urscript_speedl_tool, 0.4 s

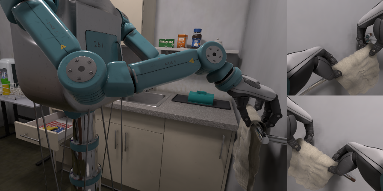R 308 167 432, 30 94 14, 90 -24 -36, 17, tips 15 29 125, 22 61 127, 4 61 127. L 354 167 546, 13 94 -31, -90 24 36, 16, tips 15 -31 125, 21 -61 126, 4 -63 126. Base. Camera 706, 1 25 97, 100 -5 0

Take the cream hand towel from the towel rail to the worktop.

speedl(in_tool([0.002, 0.000, -0.008, 0.00, 0.00, 0.00]), a=5) # right
rq_move(254) # right
set_thumb([0.000, 0.000, 0.000]) # right
set_index([0.000, 0.000, 0.000]) # right
set_middle([0.000, 0.000, 0.000]) # right
speedl(in_tool([0.003, 0.000, -0.009, 0.00, 0.00, 0.00]), a=5) # left
rq_move(255) # left
set_thumb([0.000, -0.003, -0.002]) # left
set_index([0.000, 0.002, 0.000]) # left
set_middle([0.002, 0.002, 0.000]) # left
set_base([0.000, 0.000, 0.000])
